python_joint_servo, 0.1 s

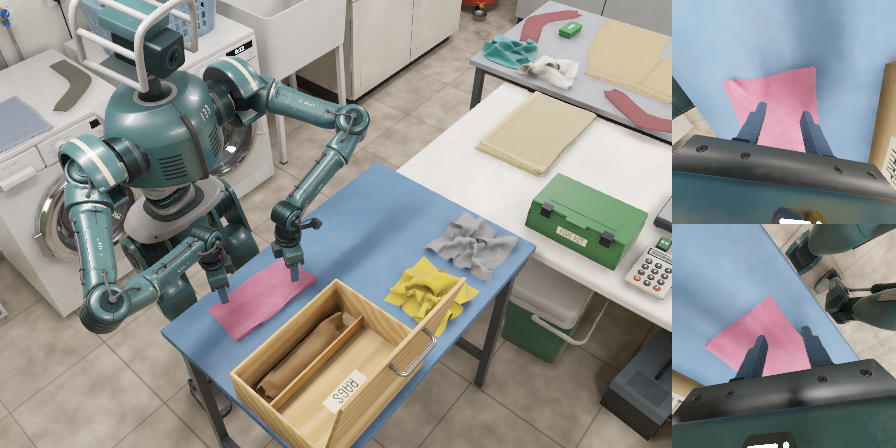R joints 68 34 -109 130 54 -78 43, 247 -92 849, 1 2 -100, -87 49 0, 48. L joints 78 29 -111 113 69 -69 -29, 338 78 849, -2 -2 -100, 88 -48 0, 48. Torso joints 456. Base. Camera 1142 -591 2084, -48 51 -72, 75 66 -4
right.servo_j([1.179, 0.593, -1.909, 2.275, 0.937, -1.367, 0.747])
right.gripper.move(0.048)
left.servo_j([1.356, 0.506, -1.935, 1.975, 1.211, -1.208, -0.511])
left.gripper.move(0.048)
torso.move(0.456)
base.move(0.000, 0.000, 0.000)

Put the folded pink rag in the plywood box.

right.servo_j([1.158, 0.549, -1.881, 2.285, 0.935, -1.416, 0.943])
right.gripper.move(0.049)
left.servo_j([1.380, 0.462, -1.924, 1.910, 1.270, -1.197, -0.709])
left.gripper.move(0.049)
torso.move(0.455)
